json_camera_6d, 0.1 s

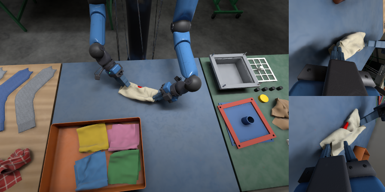R -110 -69 745, 53 67 52, 62 12 -78, 44. L 62 11 726, -68 30 67, -61 -74 -29, 2. Base. Camera 704, 6 -39 -92
{"right": {"position": [-0.110, -0.069, 0.745], "rotation": [0.582, -0.735, 0.347, 0.615, 0.119, -0.779], "gripper": 0.044}, "left": {"position": [0.062, 0.011, 0.726], "rotation": [-0.407, 0.602, -0.687, -0.606, -0.741, -0.290], "gripper": 0.002}, "base": [0.000, 0.000, 0.000]}

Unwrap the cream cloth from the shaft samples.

{"right": {"position": [-0.104, -0.064, 0.743], "rotation": [0.582, -0.736, 0.347, 0.615, 0.119, -0.779], "gripper": 0.044}, "left": {"position": [0.062, 0.012, 0.728], "rotation": [-0.409, 0.604, -0.684, -0.607, -0.740, -0.290], "gripper": 0.001}, "base": [0.000, 0.000, 0.000]}
